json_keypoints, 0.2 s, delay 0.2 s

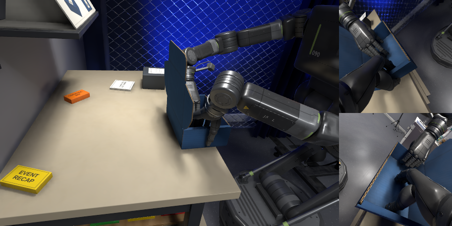R 544 -15 817, -2 1 -100, 1 100 1, 79, tips 15 -2 125, 21 91 126, 3 94 125, -12 95 121, -27 96 106. L 534 143 825, 1 17 -99, -3 99 17, 9, tips 16 -39 123, 20 -62 123, 4 -63 122, -13 -64 120, -28 -66 109. Base. Camera 780 648 1234, -19 -84 -50, -98 18 8
{"right": {"points": [546.4, -16.6, 936.5, 543.4, -64.7, 815.9, 544.1, 34.6, 817.2], "thumb": [14.6, -2.1, 124.7], "index": [20.8, 90.5, 125.9], "middle": [3.5, 93.9, 124.7], "ring": [-12.4, 95.2, 121.3], "little": [-27.4, 96.4, 106.4]}, "left": {"points": [533.1, 122.4, 943.4, 533.3, 156.9, 827.6, 534.3, 128.3, 822.7], "thumb": [15.8, -38.7, 123.1], "index": [20.2, -62.1, 123.0], "middle": [4.1, -63.4, 122.4], "ring": [-12.6, -63.7, 120.3], "little": [-27.6, -66.0, 109.3]}, "base": [0.0, 0.0, 0.000]}

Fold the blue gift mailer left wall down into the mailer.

{"right": {"points": [546.5, -18.4, 923.3, 541.9, -59.1, 802.8, 542.5, 25.7, 804.0], "thumb": [14.9, 4.6, 125.7], "index": [20.8, 91.5, 125.9], "middle": [3.6, 92.5, 125.7], "ring": [-12.3, 95.1, 121.3], "little": [-27.5, 96.5, 106.5]}, "left": {"points": [533.4, 121.6, 923.6, 532.5, 153.4, 807.5, 533.1, 133.7, 803.8], "thumb": [19.6, -68.9, 107.6], "index": [20.0, -50.1, 119.5], "middle": [4.1, -61.3, 122.1], "ring": [-12.6, -60.2, 120.3], "little": [-27.6, -66.2, 109.3]}}
